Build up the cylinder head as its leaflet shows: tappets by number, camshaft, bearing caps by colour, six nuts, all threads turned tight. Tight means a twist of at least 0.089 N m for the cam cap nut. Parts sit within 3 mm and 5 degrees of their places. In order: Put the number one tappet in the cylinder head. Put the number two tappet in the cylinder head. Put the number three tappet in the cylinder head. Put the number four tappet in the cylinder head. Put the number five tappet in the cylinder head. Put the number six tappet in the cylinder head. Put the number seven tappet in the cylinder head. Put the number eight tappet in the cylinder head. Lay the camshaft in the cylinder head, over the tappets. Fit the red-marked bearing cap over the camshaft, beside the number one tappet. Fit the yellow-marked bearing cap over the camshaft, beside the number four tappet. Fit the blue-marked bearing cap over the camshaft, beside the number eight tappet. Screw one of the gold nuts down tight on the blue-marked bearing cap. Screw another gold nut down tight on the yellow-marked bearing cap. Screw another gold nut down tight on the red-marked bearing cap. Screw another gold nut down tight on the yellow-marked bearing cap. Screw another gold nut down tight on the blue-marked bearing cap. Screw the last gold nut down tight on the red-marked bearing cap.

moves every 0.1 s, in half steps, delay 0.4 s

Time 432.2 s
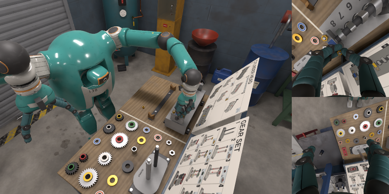C545 R427605325501600500570500572126t500425646i512574647m488574647e358573336 L550665386500600500599500513001t500510645i512497645m488488647e528600457

L504498497498610499500
L502498496500610500500
L502500496500610500500
L500500496497610501500
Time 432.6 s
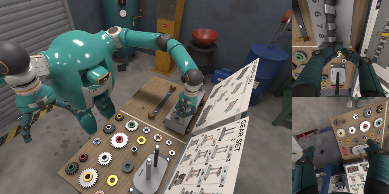C545 R427605325501600500570500572126t500425646i512574647m488574647e358573336 L552665385500600500576500435000t500510645i512499643m488488647e527601455

L500500496498610499500
L499500497500610500500e496496494
L497500496500610500500
L496498498498610499500
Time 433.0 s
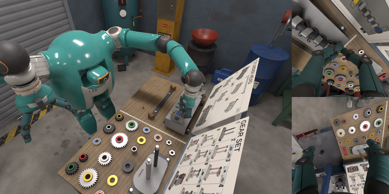C545 R427605325501600500570499572126t500425646i512574647m488574647e358573336 L552665384500600500503500400000t500510645i512499644m488488647e527603454

L496498498498610499500
L496500500499610502500t500492496m500508496
L497500501499604502500t500490496
L496500503498596499500
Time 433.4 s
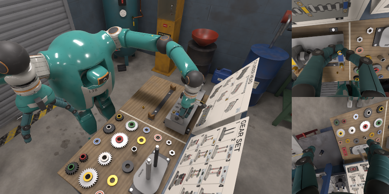C545 R427605325501600500570499572126t500425646i512574647m488574647e358573336 L551665383500600501428500430000t500511645i512499644m488488647e526603453

L496498503498586499500
L499498502500572500500t500491496m500509497
L501498503500542500500
L502498501500514500500
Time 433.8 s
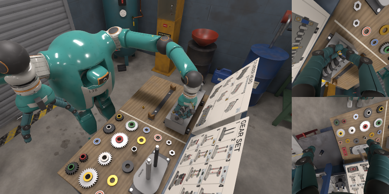C545 R427605325501600500570499572126t500425646i512574647m488574647e358573336 L550665383500600500400500504000t500511645i512499644m488488646e526604453

hold
hold
Lt500493497m500507498
Lt500498499m500502499
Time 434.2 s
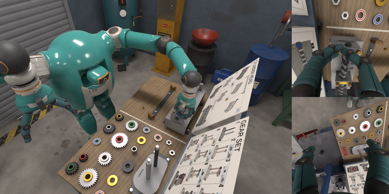C545 R427605325501600500570499572126t500425646i512574647m488574647e358573336 L549665383500600500415500553000t500510645i512499644m488488647e527604454

Lt500501500i500499500m500499500
L502498501t500502500i500497500m500498500
L502498501t500503500i500496500m500497500
Lt500504500i500495501m500496500
Lt500505500i500490502
Li500490502m500499500
Lt500502500i500491502
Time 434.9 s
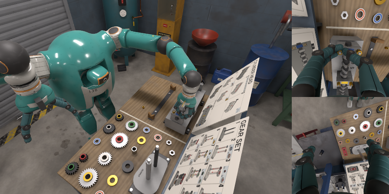C545 R427605325501600500570499572126t500425646i512574647m488574647e358573336 L549664383500600501416500554003t500513646i512498644m488486647e527604454

hold
hold
L500498500
L500498500500492500500
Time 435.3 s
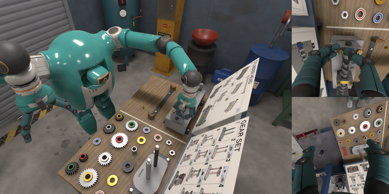C545 R427605325501600500570500572126t500425646i512574647m488574647e358573336 L550664383500600501415500553014t500518646i512489645m488483647e527604454

L503494499500454500500
L505492498500414500500
L505494498500394500500
L505498498500392500500
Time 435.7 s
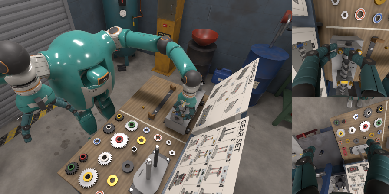C545 R427605325501600500570500572126t500425646i512574647m488574647e358573336 L550664383500600500415500553017t500518646i512484646m488483647e527604454

L506500501500390500500
L505500503502390501500
L505500503503390499500
L504500502501398498500
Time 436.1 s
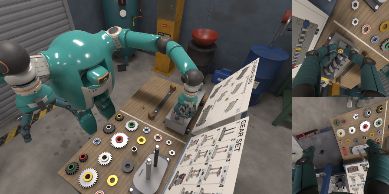C545 R427605325501600500570500572126t500425646i512574647m488574647e358573336 L551663383500600500400500491017t500518646i512484646m488483647e527603453

L503500504500436500500
L501500503500478500500
L500500500500496500500
hold
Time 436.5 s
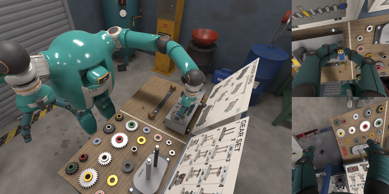C545 R427605325501600500570500572126t500425646i512574647m488574647e358573336 L552663383500600501438500421017t500518646i512484646m488483647e526603453

L498500499500504500500t500495500i500503501m500505500
L498506499500516500500i500504501m500506500
L498510499500528500500t500495500i500505500m500506500
L498508499500532500500t500495500i500506500m500506500
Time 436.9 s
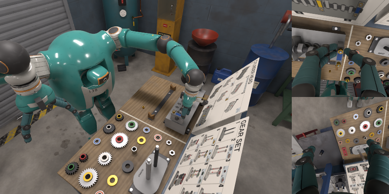C545 R427605325501600500570500572126t500425646i512574647m488574647e358573336 L552663383500600500455500411017t500518646i512484646m488483647e527603454

L498504499500530500500t500500499i500506499m500501499
L498502499500518500500i500506500
L500502500t500495498i500503499m500506498
Lt500488496i500506497m500511497
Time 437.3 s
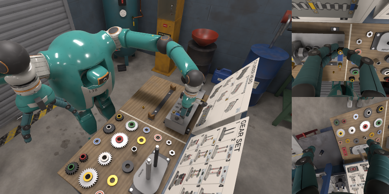C545 R427605325501600500570500572126t500425646i512574647m488574647e358573336 L552664383500600500442500418008t500514646i512488647m488488647e527603453

Lt500483493i500509494m500515494
Lt500482492i500509495m500516493
Lt500484493m500517493
Li500503499
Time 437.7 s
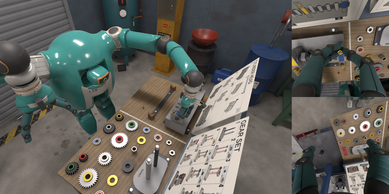C545 R427605325501600500570500572126t500425646i512574647m488574647e358573336 L551665383500600500434500425004t500513645i512494646m488488647e527604453

hold
hold
hold
hold
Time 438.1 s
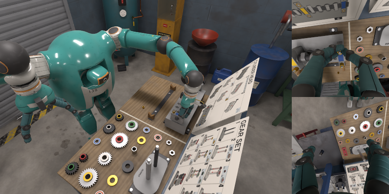C545 R427605325501600500570499572126t500425646i512574647m488574647e358573336 L551664383500600500434500425000t500510645i512501643m488488647e527604453

L502500501500506500500
L500500500500540500500
L498500499500578500500
L496502498498596499500
L496502500497602501500e501496503
L497500501499602502500
L496500503500602500500
L496502503500600500500
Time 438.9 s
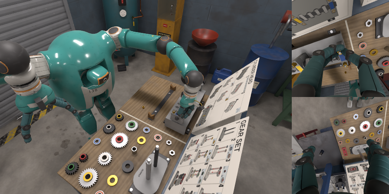C545 R427605325501600500570499572126t500425646i512574647m488574647e358573336 L551664383500600500415500448000t500510645i512501643m488489647e526604453

L496504503498598499500
L498506499498594499500t500487494m500518491
L495508497499584502500m500511495
L493510497499552502500
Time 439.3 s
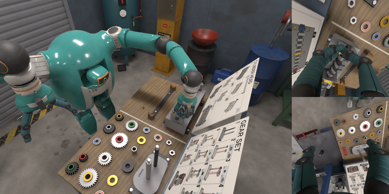C545 R427605325501600500570499572126t500425646i512574647m488574647e358573336 L550664383500600500402500521000t500509645i512501643m488488648e527603454

Lt500489495i500506498m500510496
hold
hold
L493508492499490502500t500492497i500503499m500507497
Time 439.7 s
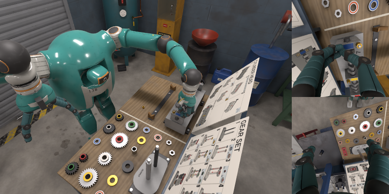C545 R427605325501600500570500572126t500425646i512574647m488574647e358573336 L550663384500600500438500579000t500505643i512499643m488495645e527604455

L493508492499478502500t500495497i500502499m500505497
L492506494500474500500t500496498i500501500m500503498
L492502494500474500500t500497499i500500501m500502499
L492498494499482502500t500498499
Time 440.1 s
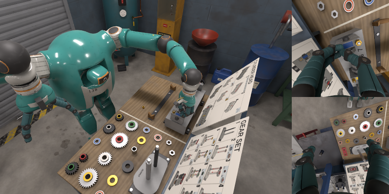C545 R427605325501600500570500572126t500425646i512574647m488574647e358573336 L550663384501600500444500583000t500505643i512499644m488496645e528604456

L492494494i500499500m500502499
L492492494t500498500i500501500
L492488494t500498500
Li500500501m500503499
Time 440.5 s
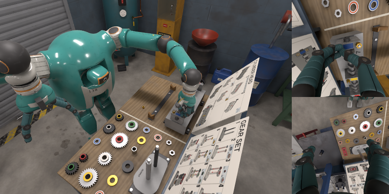C545 R427605325501600500570500572126t500425646i512574647m488574647e358573336 L550663384501600500431500572000t500505643i512498644m488496645e528603455

L495496496
Li500501500
hold
hold
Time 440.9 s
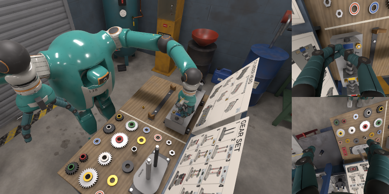C545 R427605325501600500570500572126t500425646i512574647m488574647e357573336 L550662384500600500429500570000t500505644i512498645m488495645e528603455

hold
L500498500
R500500500 Lt500502500i500496500m500497500
Lt500509501i500490501m500491501
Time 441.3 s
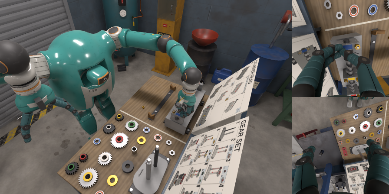C545 R427605325501600500570500572126t500425646i512574647m488574647e357573336 L549661384500600500429500570000t500505644i512498645m488496645e527603455

Lt500512501i500487501m500488501
Li500489501
hold
hold
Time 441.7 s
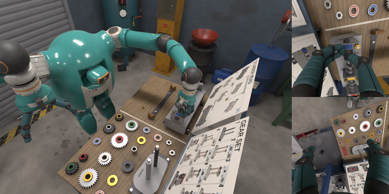C545 R427605325501600500570500572126t500425646i512574647m488574647e357573336 L549661384500600500429500570000t500507644i512496645m488495645e527602455

hold
L503510504500450500500
L505520504502402501500
L504516502502386501500
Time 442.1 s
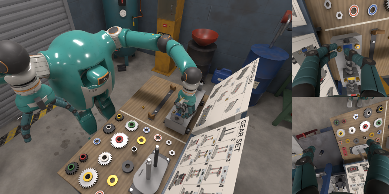C545 R427605325501600500570500572126t500425646i512574647m488574647e358573336 L549661384500600500429500570016t500517645i512484646m488484646e527602455

L501506498500384500500
L501500498501382498500
L501500498503382499500
L501500498502382501500
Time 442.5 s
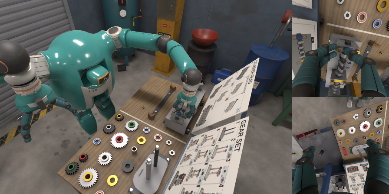C545 R427605325501600500570500572126t500425646i512574647m488574647e358573336 L550664384500600500405500530017t500518645i512483646m488484646e528603455

L503500499500382500500
L503500499500384500500
L503500499500382500500
L503502499502382501500
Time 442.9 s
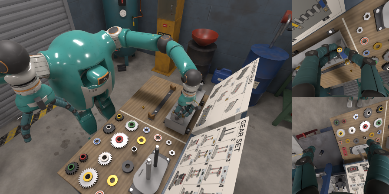C545 R427605325501600500570500572126t500425646i512574647m488574647e357573336 L550664384500600500417500445017t500518645i512483646m488484646e527603455

L503502499502382501500
L502504501503382499500
L502504501501390498500
L500502500500430500500
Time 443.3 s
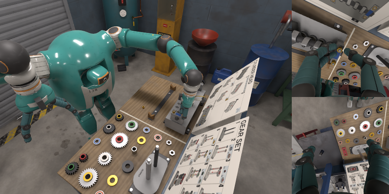C545 R427605325501600500570500572126t500425646i512574647m488574647e358573336 L551664384500600500491500400017t500518645i512483646m488484646e527603455

hold
L500500500
hold
L502500501500498500500t500497500i500503500m500504500
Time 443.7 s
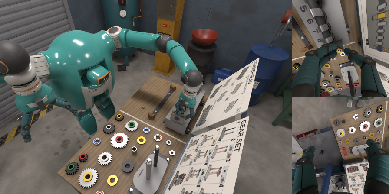C545 R427605325501600500570500572126t500425646i512574647m488574647e358573336 L551665384500600500566500425017t500518645i512483646m488484646e527602454

L502500505500484500500t500496500i500504500m500505500
L502500510500468500500t500496500i500504500
L503502508500466500500t500496500i500504500m500505500e503490508
L502500505500474500500t500496500i500504500m500499500
Lt500501500i500504500
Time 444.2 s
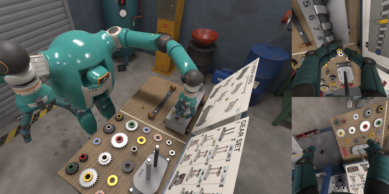C545 R427605325501600500570500572126t500425646i512574647m488574647e358573336 L551665384500600500570500429016t500517645i512484646m488484646e527602454

L500502500i500504500m500500499
L500502500500502500500i500504501
L500500500500504500500i500504500
L501500498500514500500t500498499i500501499m500502499
